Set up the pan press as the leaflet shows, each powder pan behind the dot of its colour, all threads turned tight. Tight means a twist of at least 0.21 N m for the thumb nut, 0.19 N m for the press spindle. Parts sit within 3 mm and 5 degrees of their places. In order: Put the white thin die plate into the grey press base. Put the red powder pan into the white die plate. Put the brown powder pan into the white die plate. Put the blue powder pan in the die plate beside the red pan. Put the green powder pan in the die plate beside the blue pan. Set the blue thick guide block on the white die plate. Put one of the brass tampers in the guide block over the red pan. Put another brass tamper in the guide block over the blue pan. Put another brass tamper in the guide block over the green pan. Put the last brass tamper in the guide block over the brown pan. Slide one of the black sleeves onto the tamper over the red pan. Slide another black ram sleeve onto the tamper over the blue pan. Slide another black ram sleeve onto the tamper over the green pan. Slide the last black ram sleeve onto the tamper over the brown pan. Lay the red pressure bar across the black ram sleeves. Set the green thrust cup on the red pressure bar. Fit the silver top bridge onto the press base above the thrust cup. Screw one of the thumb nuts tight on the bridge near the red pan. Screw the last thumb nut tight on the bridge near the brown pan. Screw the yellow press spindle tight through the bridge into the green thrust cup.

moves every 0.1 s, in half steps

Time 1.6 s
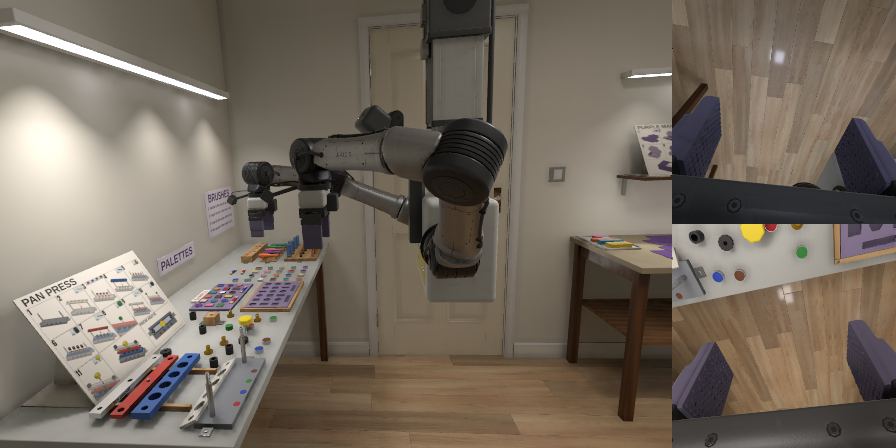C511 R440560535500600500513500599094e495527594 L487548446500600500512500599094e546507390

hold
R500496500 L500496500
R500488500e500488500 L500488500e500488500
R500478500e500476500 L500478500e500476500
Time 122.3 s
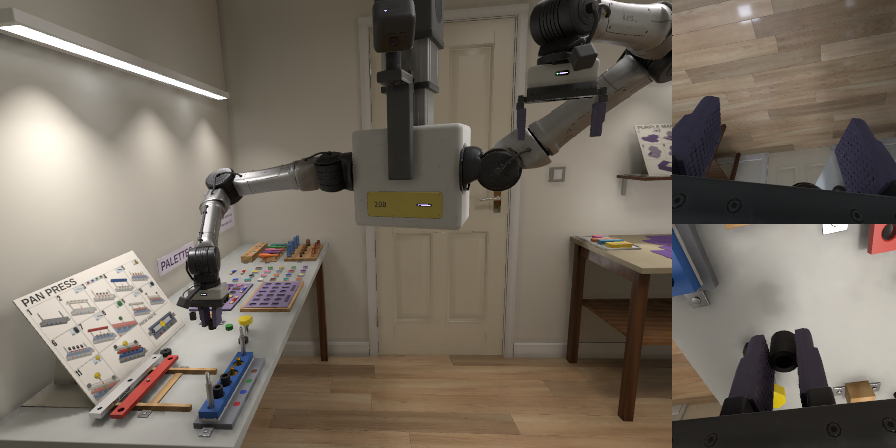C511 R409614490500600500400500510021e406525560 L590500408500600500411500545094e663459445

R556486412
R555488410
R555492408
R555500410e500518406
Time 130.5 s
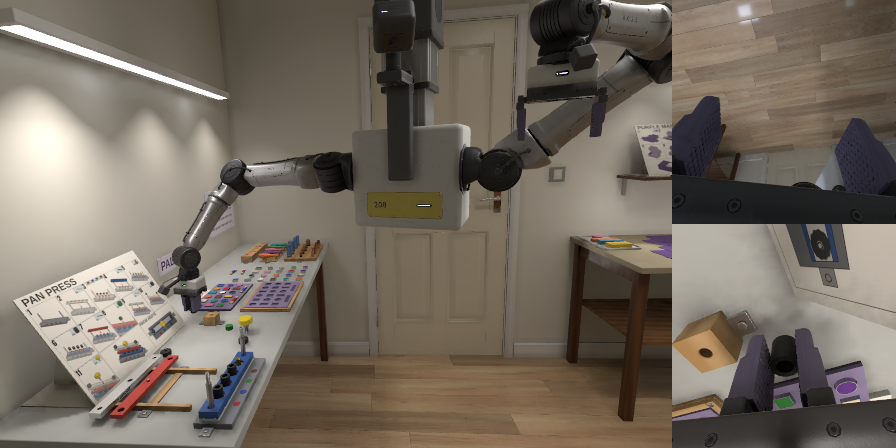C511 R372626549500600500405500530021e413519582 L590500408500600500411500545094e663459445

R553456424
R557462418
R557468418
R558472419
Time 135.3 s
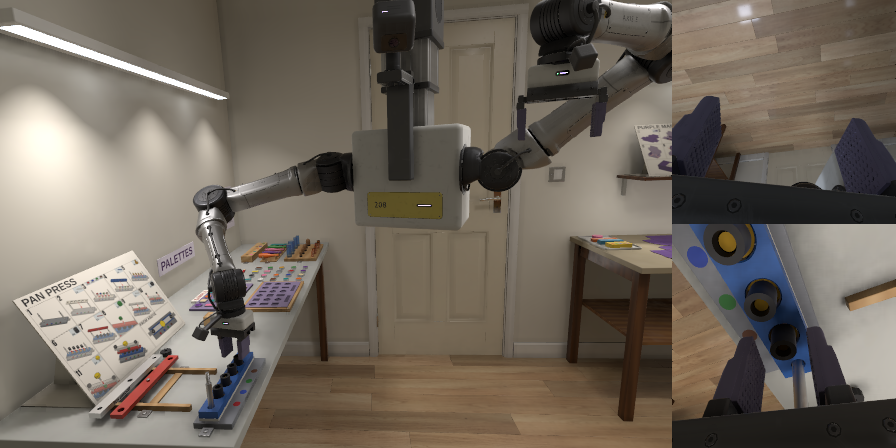C511 R429622466500600500404500530037e405536533 L591500408500600500411500545094e663459445

R425450487500492500500
R405466483500490500500
R393484480500488500500e497482495
R390494479500488500500
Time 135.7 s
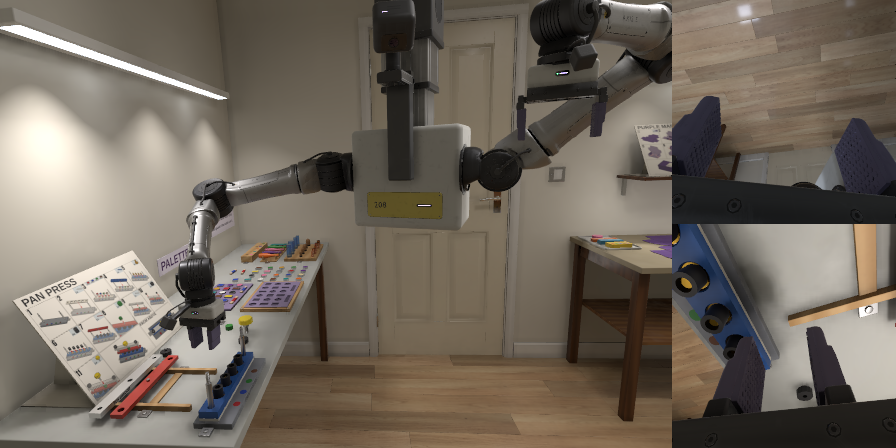C511 R410614462500600500403500523037e404531535 L590500408500600500411500545094e663459445

R391502479500488500500
R393512482500488500500
R397526481500488500500
R405544481499490502500
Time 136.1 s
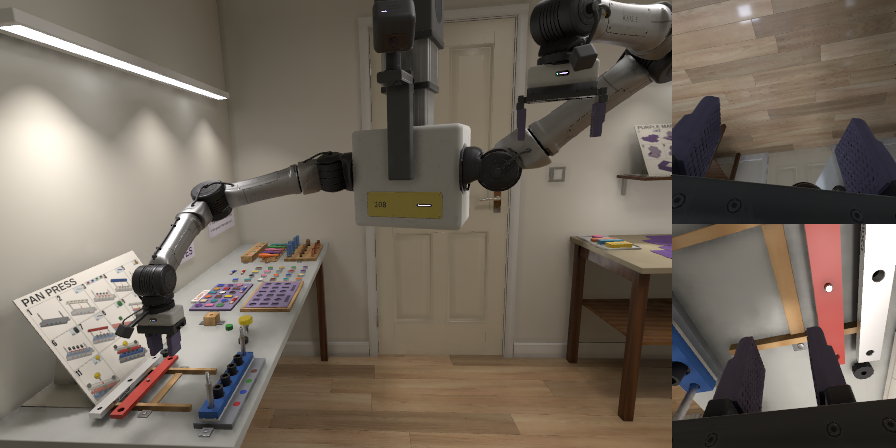C511 R388616458501600500401501514037e405533529 L590500408500600500411500545094e663459445

R431556487499492502500
R464558494
R488546499
R498524499499498502500
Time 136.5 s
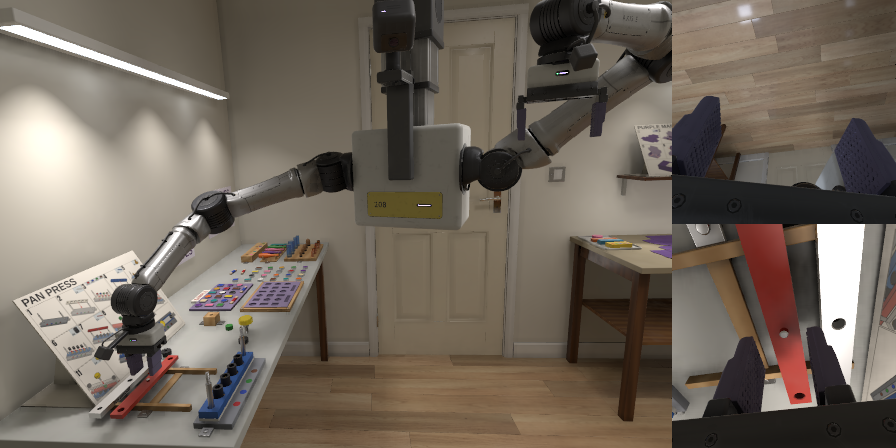C511 R378627457501600500401501511037e408540521 L590500408500600500411500545094e663459445

hold
hold
hold
R502516501
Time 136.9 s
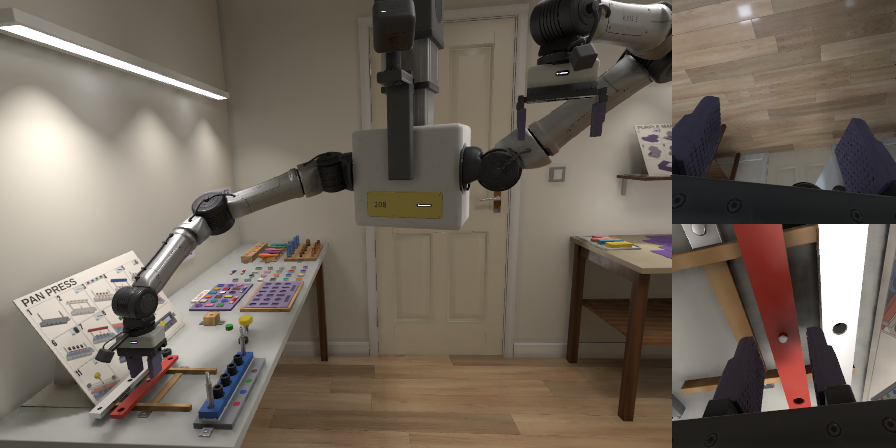C511 R378628456500600500400500510037e408541521 L590500408500600500411500545094e663459445

R500530500
R502536499
R500530500
R500518500e504506487
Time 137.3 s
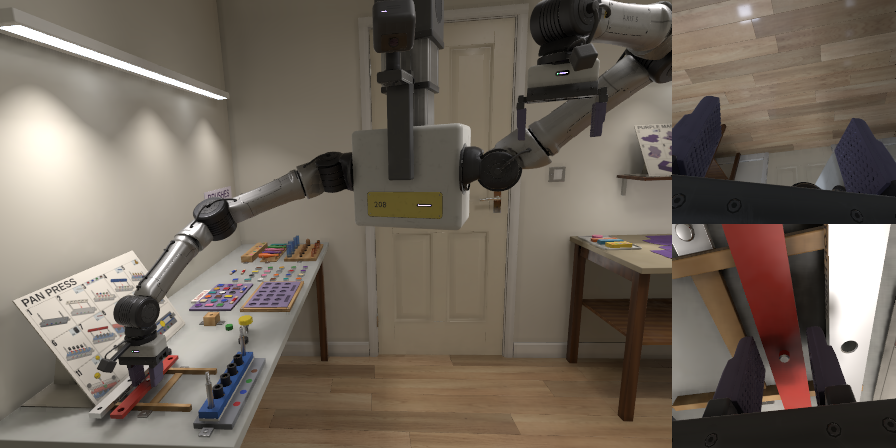C511 R378634456500600500400500510037e410545518 L590500408500600500411500545094e663459445

hold
R500498500500500500500
hold
R500500500500500500481
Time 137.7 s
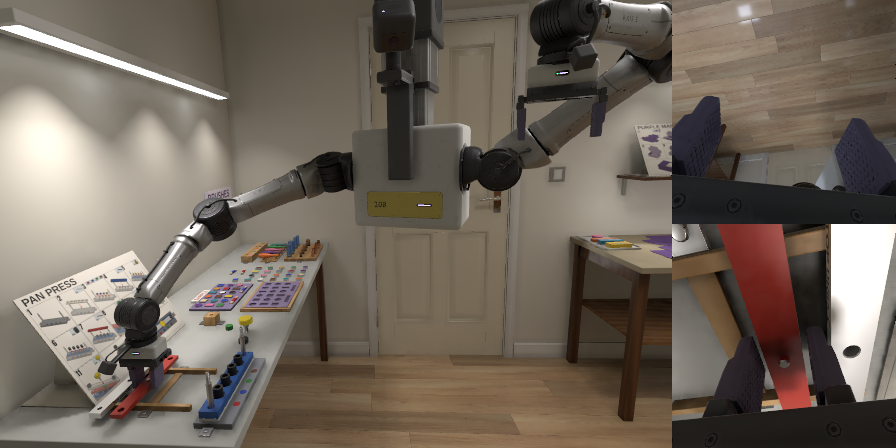C511 R378635457500600500400500510037e410544518 L590500408500600500411500545094e663459445

hold
hold
hold
hold
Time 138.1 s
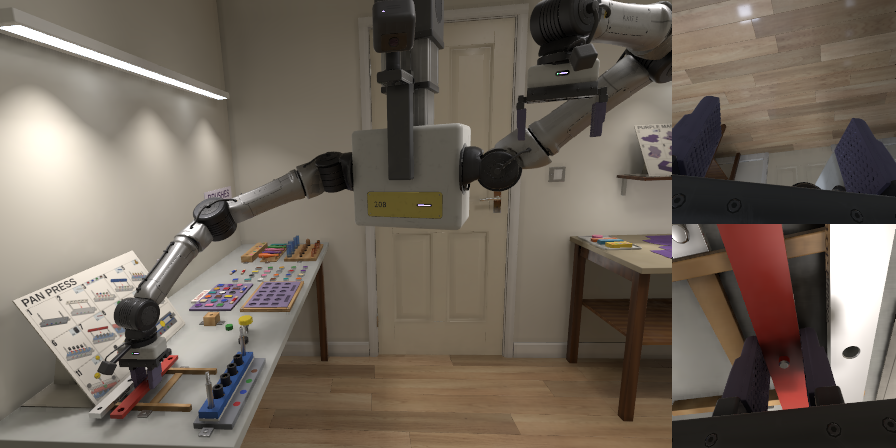C511 R378635456500600500400500510028e410544517 L590500408500600500411500545094e663459445

hold
R502498501
R502480501
R506458500
R521434498
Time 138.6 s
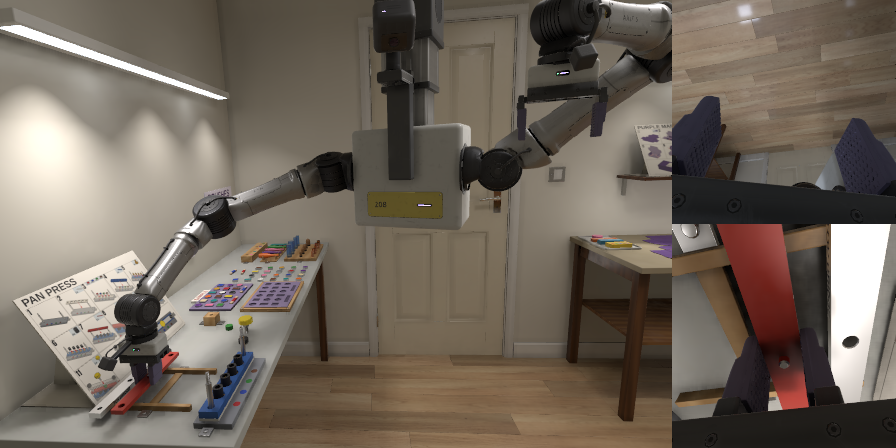C511 R379631456500600500400500510028e409542520 L591500408500600500411500545094e663459445

R545424494
R564424493
R577430491
R584438491e491464518
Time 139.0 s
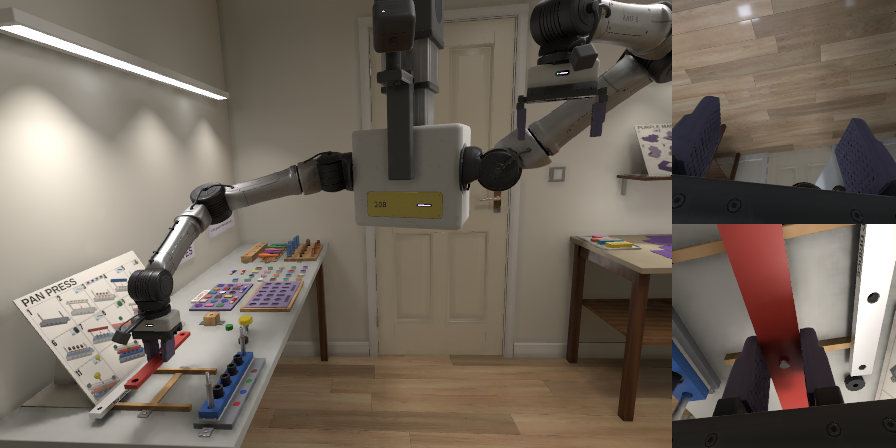C511 R391615455500600500400500510028e405533527 L590500408500600500411500545094e663459445

R588442490
R590446490
R592452491
R596458490
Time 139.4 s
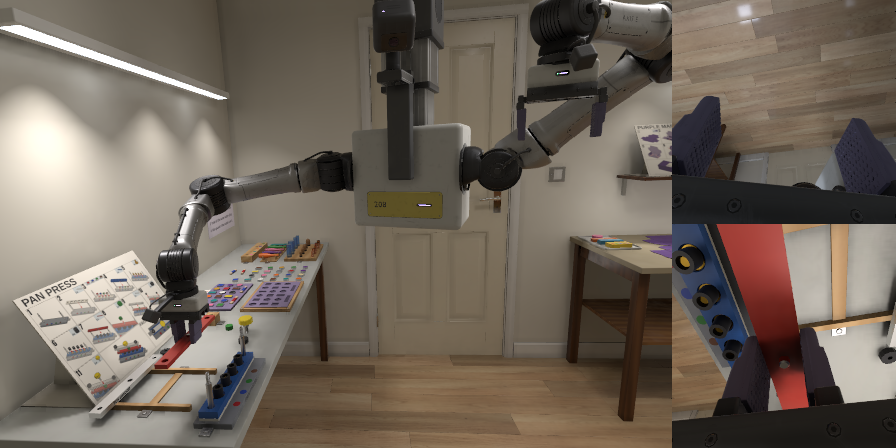C511 R410604453499600500400500510028e404528529 L590500408500600500411500545094e663459445

R597466488
R584488489
R567510492e504502472
R540530497
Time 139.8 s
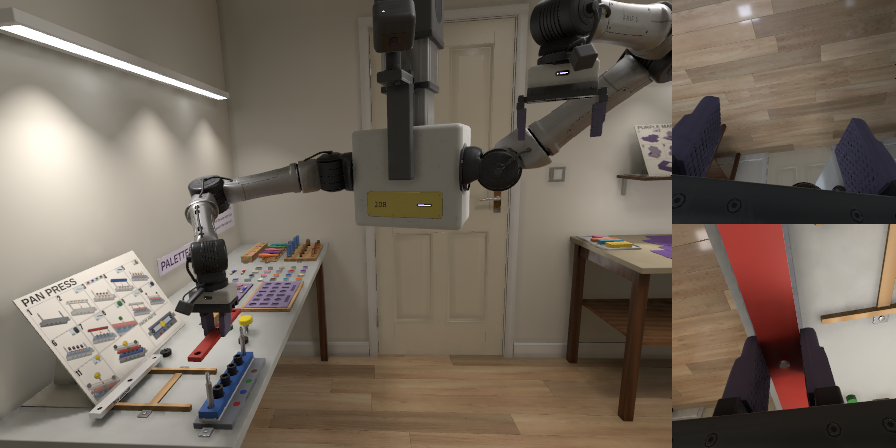C511 R426601451500600500400500510028e405528525 L590500408500600500411500545094e663459445

R515538498
R504530501
hold
hold
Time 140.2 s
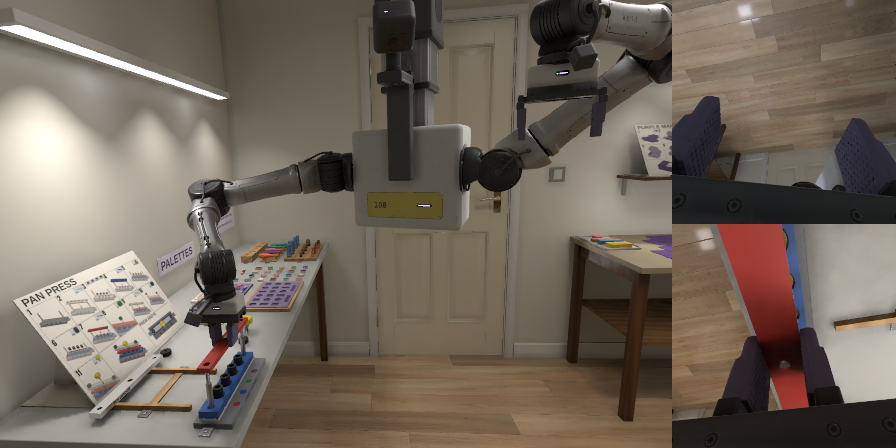C511 R430607451500600500400500510028e405530523 L590500408500600500411500545094e663459445

hold
R498518499
R498536499
R500540500
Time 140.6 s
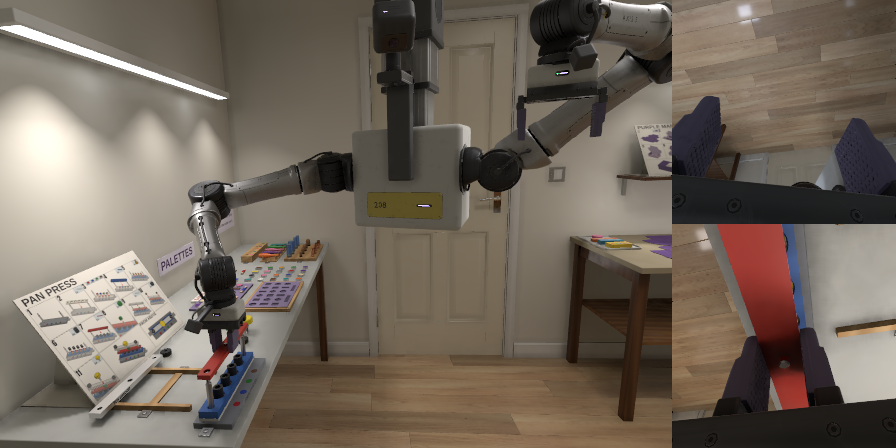C511 R429612451500600500400500510028e406532522 L590500408500600500411500545094e663459445

R498532499
R498524499
R500516500
R500510500
